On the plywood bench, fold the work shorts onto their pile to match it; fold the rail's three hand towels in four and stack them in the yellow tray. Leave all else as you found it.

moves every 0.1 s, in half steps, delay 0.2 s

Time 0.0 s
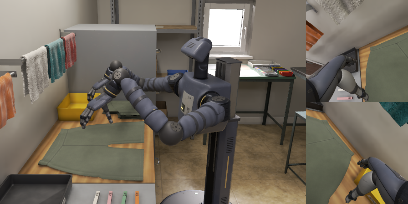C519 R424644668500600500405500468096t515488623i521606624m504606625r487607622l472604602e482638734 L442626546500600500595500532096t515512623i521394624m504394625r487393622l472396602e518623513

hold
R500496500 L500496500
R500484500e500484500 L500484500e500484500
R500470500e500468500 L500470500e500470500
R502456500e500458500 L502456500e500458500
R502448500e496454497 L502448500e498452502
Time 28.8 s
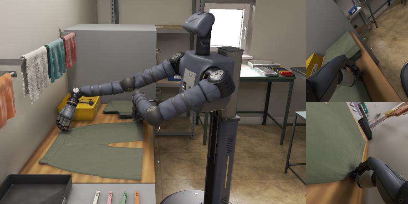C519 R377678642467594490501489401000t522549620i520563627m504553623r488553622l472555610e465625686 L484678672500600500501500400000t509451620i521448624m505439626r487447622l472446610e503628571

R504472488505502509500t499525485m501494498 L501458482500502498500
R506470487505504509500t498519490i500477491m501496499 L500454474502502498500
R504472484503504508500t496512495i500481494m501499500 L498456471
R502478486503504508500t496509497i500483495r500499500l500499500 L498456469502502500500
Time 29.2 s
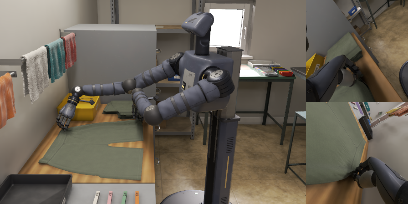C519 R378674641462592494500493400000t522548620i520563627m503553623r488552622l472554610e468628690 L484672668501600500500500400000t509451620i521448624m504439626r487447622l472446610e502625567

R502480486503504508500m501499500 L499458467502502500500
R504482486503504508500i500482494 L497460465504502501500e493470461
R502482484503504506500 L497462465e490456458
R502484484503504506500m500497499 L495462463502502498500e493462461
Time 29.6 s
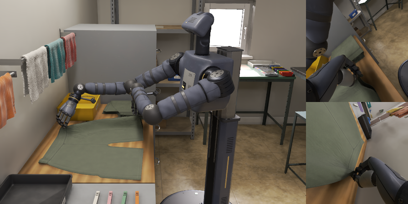C519 R378669638456590497498496400000t522547622i521562627m504554624r488551622l472553610e469630693 L484663662500600502499502400000t509451620i521448624m504439626r487447622l472446610e501621559

R502484484501504508500 L495466461502502498500e502480460
R502484488501504508500 L495468461502502498500e505488462
R502484488503504506500t495511495 L497470461502502498500e505486464
R500486488503504505500 L497472461502502500500e507488465
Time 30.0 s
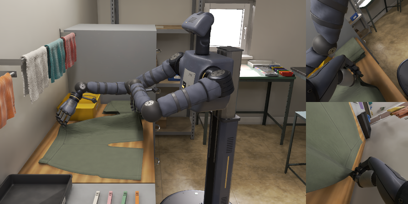C519 R378665635452587500495497400000t523547622i522562627m504553624r488551622l472553610e470631694 L483655654501600504498504400000t509451620i521448624m504439626r487448622l472446610e500615551

R500486486501504504500 L496472459504502501500
R500484486501504504500 L496474459
R502486486501504506500 L496474457502502498500
R502486486 L494474457502502500500
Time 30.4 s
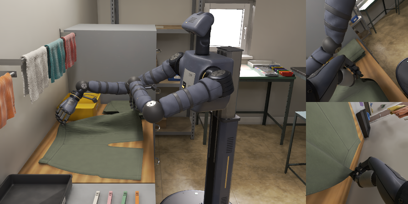C519 R378662632448586503492499400000t523547622i522562627m504553624r488551622l472553610e470631693 L482649646501600507497507400000t509451620i521448624m504439626r487448622l472446610e503613543

R502486488501502504500 L494476457502502500500
R500486488501504504500 L496476455502502498500
R500486486501504504500 L495476453504502499500
R500486486501504504500 L495478453e521506467
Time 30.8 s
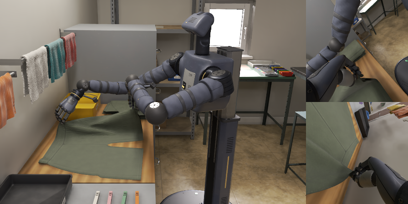C519 R378659630446584505490499400000t523547622i522562627m504553624r488551622l472553610e470631693 L481644638501600508495508400000t509451620i521448624m504439626r487448622l472446610e505612537

R500488488501504506500 L495480453502502500500
R500488488501504506500 L495482451502502500500
R500488486501502504500 L493482449502502500500
R500488486501502504500 L493484449502502498500
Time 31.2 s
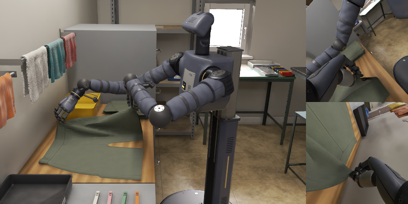C519 R378656627443582508487500401000t523547622i522562627m504553624r488551622l472553610e470631692 L480639626501599511494511401000t509451620i521448624m504439626r487448622l472446610e510612528

R500490488503504505500 L495486449502502498500
R499492490501504504500 L496490457
R499494494 L496492469502500500500
R500498498 L496496483
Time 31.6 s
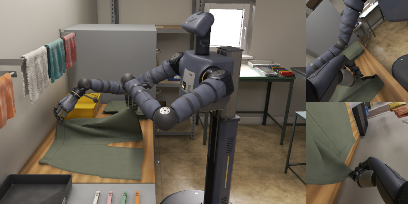C519 R378654624441580510484501401000t523547622i522562627m504553624r488551622l472553610e469630690 L479635615502599513493513401000t509451620i521448624m504439626r487448622l472446610e515612522

hold
R500500500 L500500500
hold
hold
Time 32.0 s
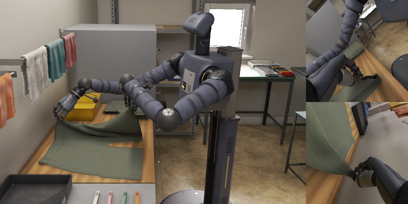C519 R378653624440579510484501401000t523547622i522562627m504553624r488551622l472553610e469631690 L478635612502599514493514401000t509451620i521448624m504439626r487448622l472446610e516612520

hold
R500498500
hold
hold
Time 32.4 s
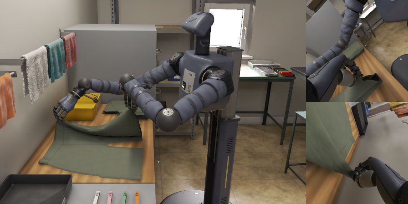C519 R378653624440579510484501401000t523547622i522562627m504553624r488551622l472553610e469630690 L478635612502599514493514401000t509451620i521448624m504439626r487448622l472446610e516612520

hold
hold
hold
hold
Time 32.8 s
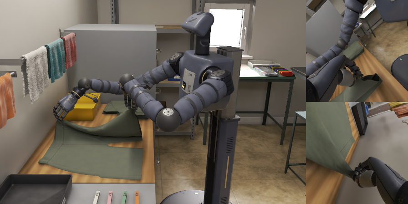C519 R378653624440579510484501401000t523547622i522562627m504553624r488551622l472553610e469630690 L478635612502599514493514401000t509451620i521448624m504439626r487448622l472446610e516612520

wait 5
R500498500 L500498500
L498490498500502500500
R500498498502502502500 L496480497
R500498498 L494470497502502500500
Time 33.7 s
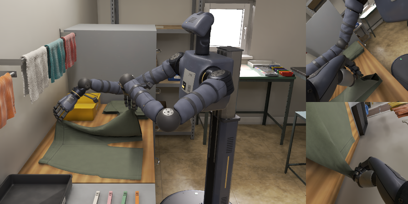C519 R378653624440579510484501401000t523547622i522562627m504553624r488551622l472553610e469630690 L478634612502599514492514401000t509451620i521448624m504439626r487448622l472446610e516612520

R500496498500502500500 L495460495504502501500
R500496500500502500500 L495456495
R500496498500504502500 L493456495502502500500
R500498498 L493456495502502500500m501516493
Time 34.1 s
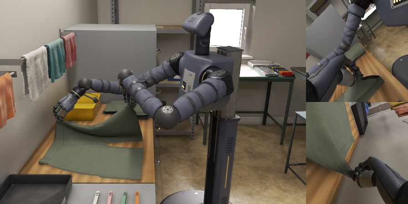C519 R378652623440579512482501402000t523547622i522562627m504553624r488551622l472553610e469630689 L477626611502599515491515402000t509451620i521448624m504439627r487448622l472446610e514609521

R500498498 L493460495502502500500e494476499
R500496498500502500500 L495466495502502500500
L497474495l501501500
R500498500
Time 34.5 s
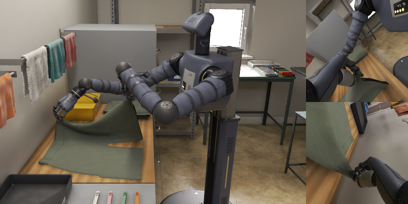C519 R378652623439579513480501402000t523547622i522562627m504553624r488551622l472553610e469630689 L475618610502599517489517402000t509450620i521448624m504439627r487448622l472446610e513604521

L500496500
hold
L500500500502500500500
hold
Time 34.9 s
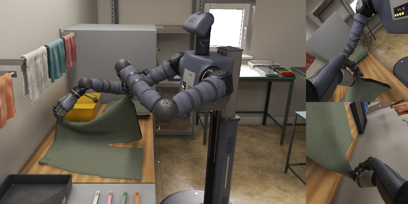C519 R378652623440579513480501402000t523547622i522562627m504553624r488551622l472553610e469630689 L475616610502599517489517402000t509450620i521448624m504439627r487448622l473447610e512603521

hold
hold
B500500501
B500500511
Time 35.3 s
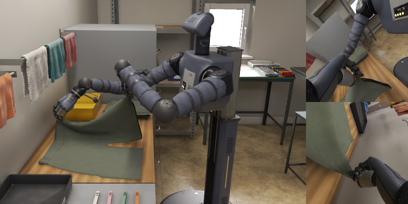C519 R378652623440579513480501402000t523547622i522562627m504553624r488551622l472553610e469630689 L475616610502598518489518402000t509450620i521448624m504439627r487448622l473447609e512604521

B500500528
R501500494 L503498496 B500500546
B500500558
R503498492 B500500562
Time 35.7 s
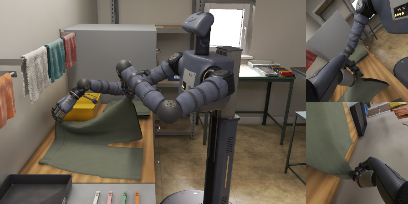C519 R378652609439579508487500401000t523547622i522562627m504553624r488551622l472553610e465630681 L476616603501598517496517402000t509450620i521448624m504439627r487448622l473447610e520604517

B500500558
B500500547
B500500530
R497500504
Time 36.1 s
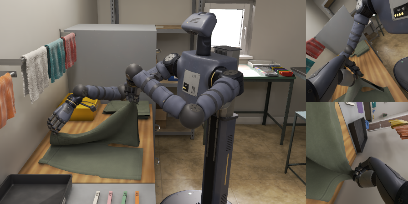C519 R385652578438579499503501400000t523547622i522562627m504553624r488551622l472553610e459630665 L482616588498598518511518402000t509450620i521448624m504439627r487448622l473447609e537604511

R497500508 L497500504
R497500506498500500500
R500500502
hold
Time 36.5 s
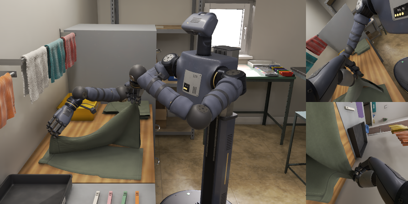C519 R386652573438579497506500400000t523547622i522562627m504553624r488551622l472553610e458630660 L483616585497598517515518403000t509450620i521448624m504439627r487448622l473447609e543604509

R502498498
hold
hold
hold
